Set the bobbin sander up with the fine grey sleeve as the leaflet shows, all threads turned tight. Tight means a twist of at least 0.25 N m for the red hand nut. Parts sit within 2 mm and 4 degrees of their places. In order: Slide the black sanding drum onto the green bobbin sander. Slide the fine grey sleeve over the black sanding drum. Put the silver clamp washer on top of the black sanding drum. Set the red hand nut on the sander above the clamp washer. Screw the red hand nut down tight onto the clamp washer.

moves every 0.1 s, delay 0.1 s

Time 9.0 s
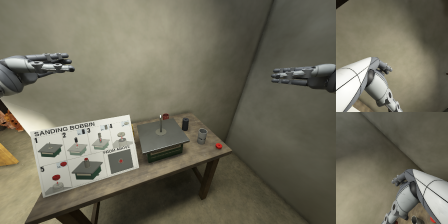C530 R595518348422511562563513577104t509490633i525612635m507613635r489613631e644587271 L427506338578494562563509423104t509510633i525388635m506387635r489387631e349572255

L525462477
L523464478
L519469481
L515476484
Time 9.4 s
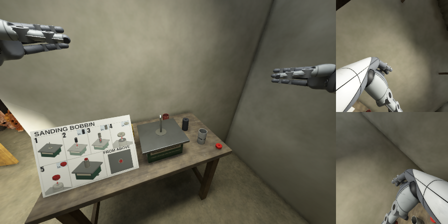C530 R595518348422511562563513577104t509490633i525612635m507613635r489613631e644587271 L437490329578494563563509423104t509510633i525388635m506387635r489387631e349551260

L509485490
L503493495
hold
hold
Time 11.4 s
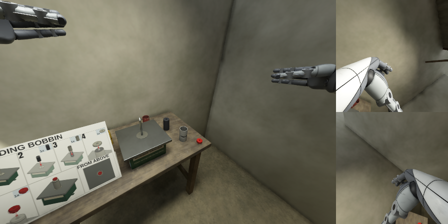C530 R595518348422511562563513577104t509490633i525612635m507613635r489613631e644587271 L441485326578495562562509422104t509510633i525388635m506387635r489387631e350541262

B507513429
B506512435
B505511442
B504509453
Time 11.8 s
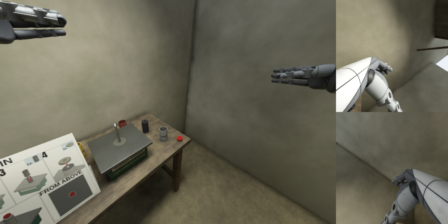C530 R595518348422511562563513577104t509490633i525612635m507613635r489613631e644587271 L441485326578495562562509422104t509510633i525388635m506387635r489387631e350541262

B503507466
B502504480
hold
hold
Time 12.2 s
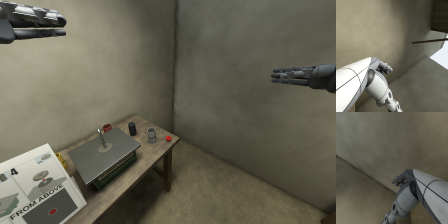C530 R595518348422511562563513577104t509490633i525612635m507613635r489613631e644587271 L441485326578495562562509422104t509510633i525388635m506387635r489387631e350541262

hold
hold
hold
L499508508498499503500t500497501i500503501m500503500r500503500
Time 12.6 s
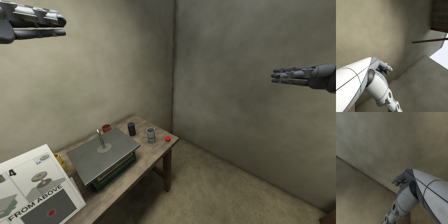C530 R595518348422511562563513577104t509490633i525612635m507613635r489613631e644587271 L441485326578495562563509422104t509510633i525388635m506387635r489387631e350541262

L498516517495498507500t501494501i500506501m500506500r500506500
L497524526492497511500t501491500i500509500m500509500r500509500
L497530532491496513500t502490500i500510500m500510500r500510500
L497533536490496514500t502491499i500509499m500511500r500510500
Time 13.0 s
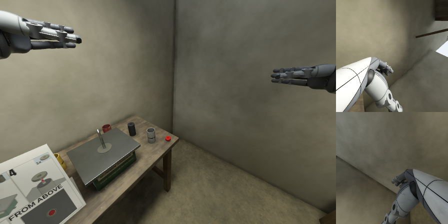C530 R595518348422511562563513577104t509490633i525612635m507613635r489613631e644587271 L440494335576509565564510424089t510501634i525397636m506395635r489395631e351541263

L497535537489495515500t500499500i500499500m500501500r500505500
L498534537490495515500t500488500i500507500m500504500r500505500
L498534537490495515500t500497500i500502500m500502500r500501500
L498535537489495515500t500497500i500503500m500505500r500503500
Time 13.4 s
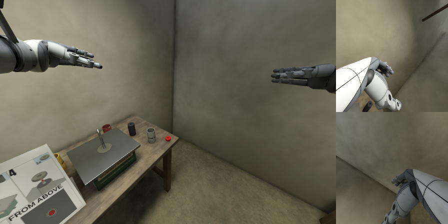C530 R595518348422511562563513577104t509490633i525612635m507613635r489613631e644587271 L439510352567535566566513426072t512491634i525404636m506402635r489403631e354541270

L498536536489495515500t500496500i500502500m500502500
L498536536490495515500t501482499i500510500m500505500
L498537536490495515500t500501500i500501500m500501500
L498538535489495515500
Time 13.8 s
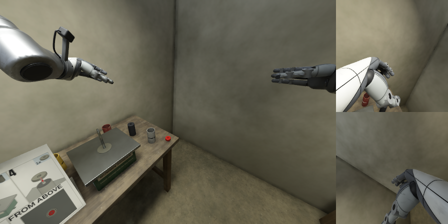C530 R595518348422511562563513577104t509490633i525612635m507613635r489613631e644587271 L438527368552559562568517428056t513481634i525411636m506407635r489405631e359541281

L498538534489495515500
L499539533490495515500
L499540532490495515500
L498542532491496514500
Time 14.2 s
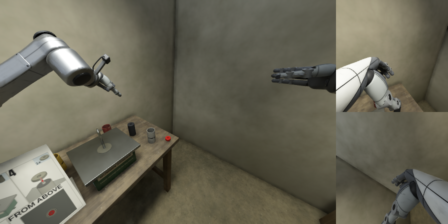C530 R595518348422511562563513577104t509490633i525612635m507613635r489613631e644587270 L436545383532578554568520430069t512491634i525406636m506406635r489405631e367542293

L498543531493496512500e520515523
L497544529495497509500
L497545528496497507500
L496545527496498506500
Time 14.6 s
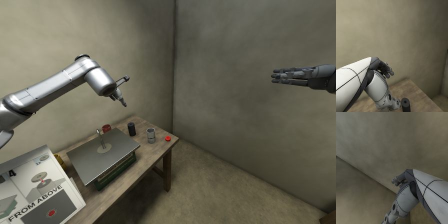C530 R595518347422511562563513577104t509490633i525612635m507613635r489613631e644587270 L435565396517587546568524430069t512491634i525406636m506406635r489405631e376548302

L497546526496498506500
L497547525497498506500
L497547524497498505500
L497546523497498505500
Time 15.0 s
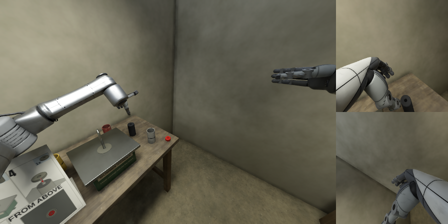C530 R595518347422511562563513577104t509490633i525612635m507613635r489613631e644587270 L434586408507591540567525430069t512491634i525406636m506406635r489405631e383555308

L497544521497498505500e520522512
L497536516498498505500
L498527511499499503500
L499514505500499502500
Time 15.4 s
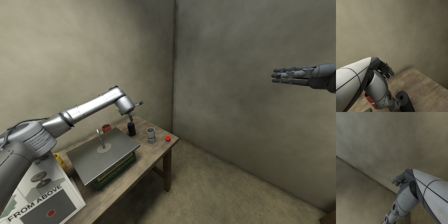C530 R595518347422511562563514577104t509490633i525612635m507613635r489613631e644587270 L432603416499594535567527431069t512491634i525406636m506406635r489405631e391562313

hold
hold
hold
L499499500
hold
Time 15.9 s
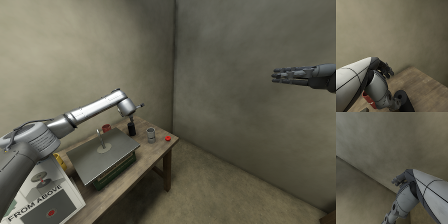C530 R595518347422511562563513577104t509490633i525612635m507613635r489613631e644587270 L432606417498594535567527431069t512491634i525406636m506406635r489405631e393564314

L500499499499498499500
L500499499498495498500
L500500500497491497500
L499501500495488497500e519490511
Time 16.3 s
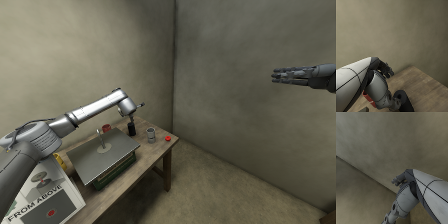C530 R595518347422511562563513577104t509490633i525612635m507613635r489613631e644587270 L432606417498594534570525433069t512491634i525406636m506406635r489405631e394564315

L499501500494486497500
L500499500494485497500
L500500500493484496500
L500501500493484496500e532488513
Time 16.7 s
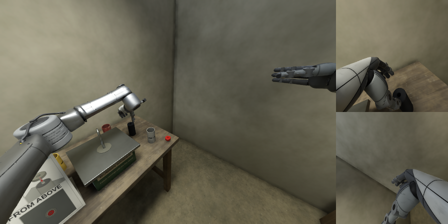C530 R595517347422511562563513577104t509490633i525612635m507613635r489613631e644586270 L432606418497597526583517447069t512491634i525406636m506406635r489405631e403560320

L500500500494484497500
L499499500494484497500
L499501499493484496500
L499501500494484496500e543488510
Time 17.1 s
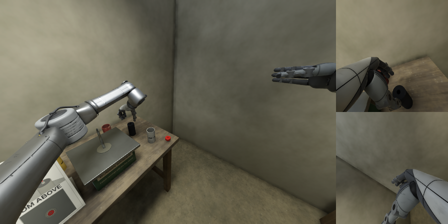C530 R594517347422511562563513577104t509490633i525612635m507613635r489613631e644586270 L432607418498599515594507468069t512491634i525406636m506406635r489405631e415556324

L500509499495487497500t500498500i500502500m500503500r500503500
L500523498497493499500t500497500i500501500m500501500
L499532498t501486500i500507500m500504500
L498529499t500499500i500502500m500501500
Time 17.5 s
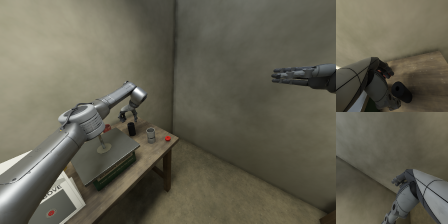C530 R594518347422511562563513577104t509490633i525612635m507613635r489613631e644587270 L433613418501600507599500485066t512490634i525407636m506408635r489408631e429555327

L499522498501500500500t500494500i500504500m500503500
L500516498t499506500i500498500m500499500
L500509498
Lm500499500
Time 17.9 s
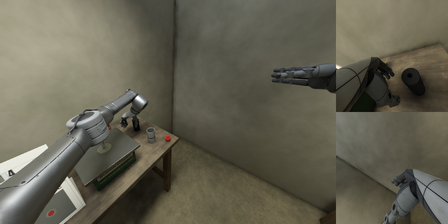C530 R594518347422511562563513577104t509490633i525612635m507613635r489613631e644587270 L433623418501600507599500486057t513484634i525411636m506410635r489408631e432560327

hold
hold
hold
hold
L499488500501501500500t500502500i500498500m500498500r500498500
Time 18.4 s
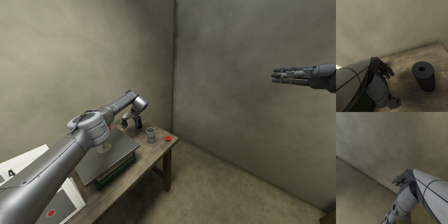C530 R594518347422511562563513577104t509490633i525612635m507613635r489613631e644587270 L433625418500600507599501486064t512489634i525409636m506409635r489408631e432561327

L500476503503502501500t500503500i500497500m500497500
L502467506504505501500r500498500
L505463511505507501500
L506465518508509502500
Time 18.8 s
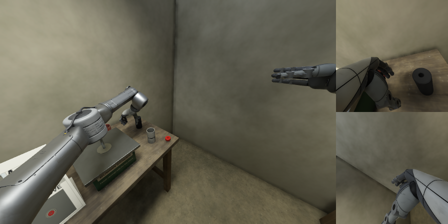C530 R594518347422511562563513577104t509490633i525612635m507613635r489613631e644587270 L433616420500599510598502482068t512491634i525407636m506407635r489406631e430557327

L509471524510512503500
L509480527511513503500
L509489526512513502500
L507505522512513502500
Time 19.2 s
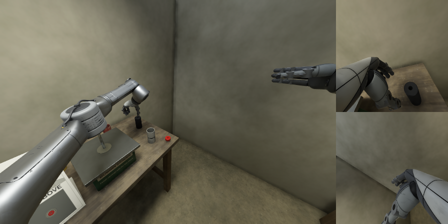C530 R594518347422511562563513577104t509490633i525612635m507613635r489613631e644587270 L437604431499597523594509467069t512491634i525406636m506406635r489406631e432551327

L505519518511512503500t500499500m500502500r500502500
L503532511508508502500t500500499i500499500m500501500r500503500
L503538504t500491500i500504500m500503500
L501534500t500499500i500500499m500501500r500501500
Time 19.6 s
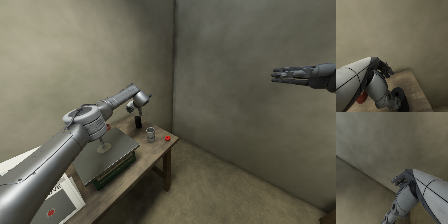C530 R594518347422511562563513577104t509490633i525612635m507613635r489613631e644587270 L440610440500593537587518454068t512491634i525406636m506407635r489408631e431556327

L500526499t500499500i500503500m500501500
L498518498t500502500i500501500
L499512497t500501500m500501500
L499506497
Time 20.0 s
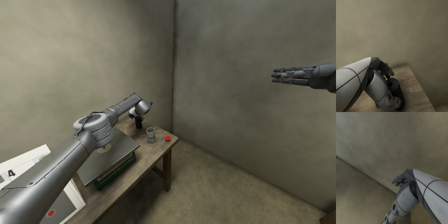C530 R594518347422511562563513577104t509490633i525612635m507613635r489613631e644587270 L440622441501593538587518453063t512488634i525409635m506409635r489409631e436563327

hold
hold
hold
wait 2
L499498497
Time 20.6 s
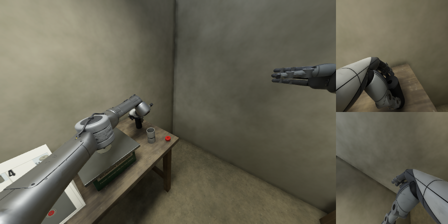C530 R594518347422511562563513577104t509490633i525612635m507613635r489613631e644587270 L440624441501593538587518453063t512489634i525409635m506409635r489409631e436564327

hold
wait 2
Lt500497500i500503500m500504500r500503500
Lt501494500i500507500m500507500r500507500
Lt502491500i500510500m500510500r500510500
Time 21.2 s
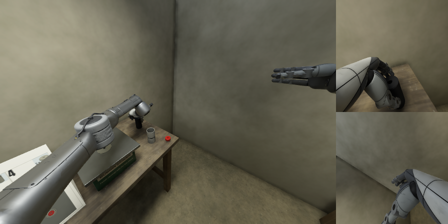C530 R594518347422511562563513577104t509490633i525612635m507613635r489613631e644587270 L440624440501593538587518454062t512488634i525410635m506410635r489409631e436564327

Lt502489500i500510500m500510500r500511500
Li500505500m500505500r500505500
Lt500501500m500501500r500504500
Lt500494499i500503499m500503499r500504500
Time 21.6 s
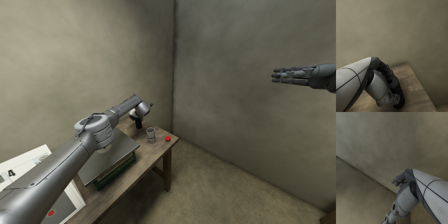C530 R594518347422511562563513577104t509490633i525612635m507613635r489613631e644587270 L440624440501593538587518453045t513481634i525420636m506419636r489421631e436564327

Lt501487497i499507498m500505498
Lt501481496i499509498m500506498
L499496497t501482496
L499486496t501482496i499510498m500508498r500502500
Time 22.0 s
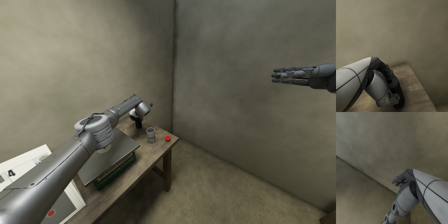C530 R594518347422511562563513577104t509490633i525612635m507613635r489613631e644587270 L440624440501593538587518453043t514479634i525422635m506420635r489425631e436564327

L498473494t501482496e487485500
L495462486500501500500t501482496e469477498
L493456476500502499500t501482496
L490458467499502499500t501482496
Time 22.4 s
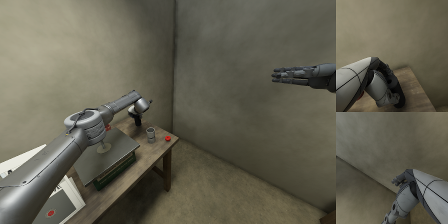C530 R594518347422511562563513577104t509490633i525612635m507613635r489613631e644587270 L440615438500592538586519453042t514479634i525422635m506420635r489426631e427557326

L488462461499502499500t501482496
L488464458t501482497
L488464457498502499500t501482497
L489465457t501482496
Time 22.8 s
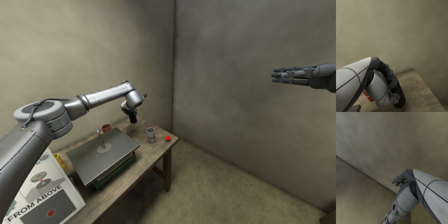C530 R594518347422511562563513577104t509490633i525612635m507613635r489613631e644587270 L436598422502592539585519451042t514479634i525422635m506420635r489426631e404546320

L488465457499502500500t501481496
L488465458499502500500t501482496
L488464458498502499500t501482496
L488464458t501482496
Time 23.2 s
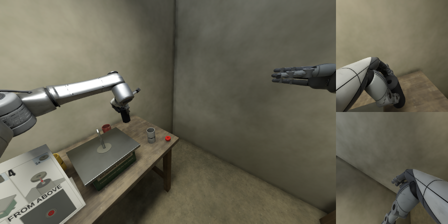C530 R595518347422511562563513577104t509490633i525612635m507613635r489613631e644587270 L431584404503592539584518449042t514479634i525422635m506420635r489427631e388536310

L488465457498501499500t500482496
L489465457499502499500t500482496
L488465458t500482496
L487467456499501500500t500482496
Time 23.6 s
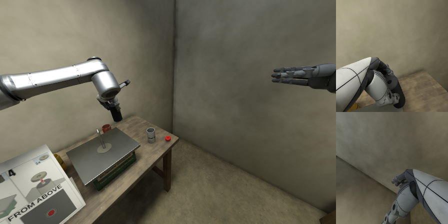C530 R595518347422511562563513577104t509490633i525612635m507613635r489613631e644587270 L426569386506592538583517446042t514479634i525422635m506420635r489427631e377527298

L488471454498502500500t500482496
L488479453t500482496
L487489453499502499500t500482496
L489498460t500482496
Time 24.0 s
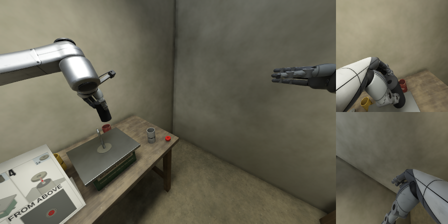C530 R595518347422511562563513577104t509490633i525612635m507613635r489613631e644587270 L421558367506593537582517445042t514479634i525422635m506420635r489427631e367521285

L491502469t500482496
L495502483t500482496
Lt500482496
Lt500482497
